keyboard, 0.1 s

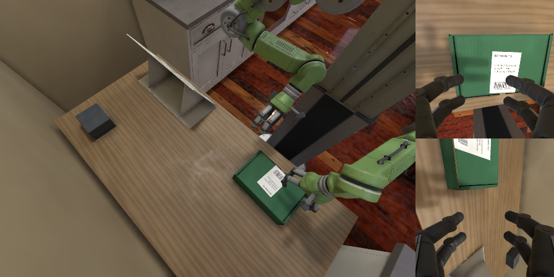R 222 642 340, -52 71 -48, -52 -71 -48, 63, tips 18 -40 147, 18 39 146, -18 39 147, -18 -39 147. L 322 669 103, -13 99 7, -63 -14 76, 60, tips 19 38 139, 18 -39 138, -18 -39 139, -18 38 138. Base. Camera 1625, 2 91 41, 100 -2 0

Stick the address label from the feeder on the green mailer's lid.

R> a1 r2 w1 L> d3 r8 s13 i1 j1
